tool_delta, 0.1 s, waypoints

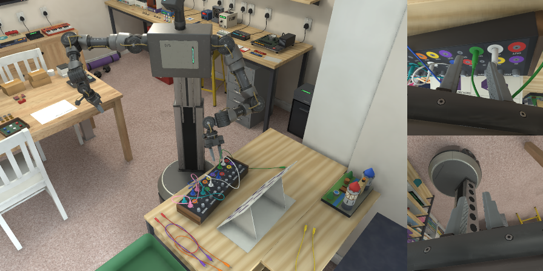R -663 1082 1648, 22 95 22, -73 1 68, 24. L 59 1211 1332, 22 82 -53, 92 0 38, 37. Base. Camera 2115, -1 62 79, 100 2 0

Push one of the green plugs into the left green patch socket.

R498501500500500500500 L492508444500500499500 B500500501
